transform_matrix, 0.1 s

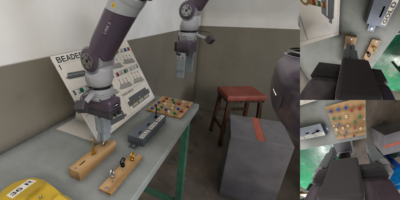R 439 -220 171, 1 0 -100, -1 -100 0, 94. L 549 159 60, 1 0 -100, -100 0 -1, 3. Base. Camera 206 540 389, 42 -82 -40, -89 -46 1
right matrix: 1.000 -0.009 0.007 0.439 -0.009 -1.000 -0.001 -0.220 0.007 0.001 -1.000 0.171; gripper: 0.094
left matrix: -0.002 -1.000 0.011 0.549 -1.000 0.002 0.001 0.159 -0.001 -0.011 -1.000 0.060; gripper: 0.003
base: 0.000 0.000 0.000

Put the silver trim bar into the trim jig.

left matrix: -0.002 -1.000 0.009 0.547 -1.000 0.002 0.001 0.156 -0.001 -0.009 -1.000 0.078; gripper: 0.000
